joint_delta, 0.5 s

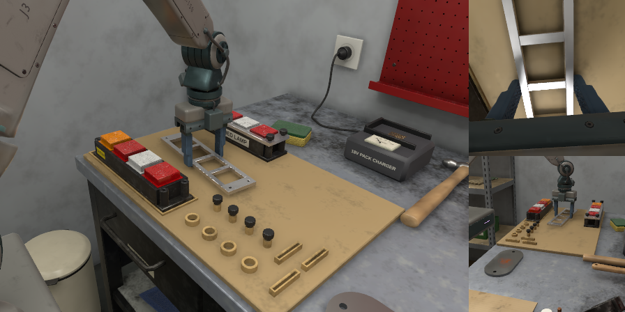R joints -33 37 -8 97 6 46 -64, 539 239 32, 0 -1 -100, 100 -8 0, 67. Torso joints 542. Base. Camera 109 -321 415, 60 65 -48, 75 -66 5

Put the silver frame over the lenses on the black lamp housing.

R456395507551475551536490 B500500500
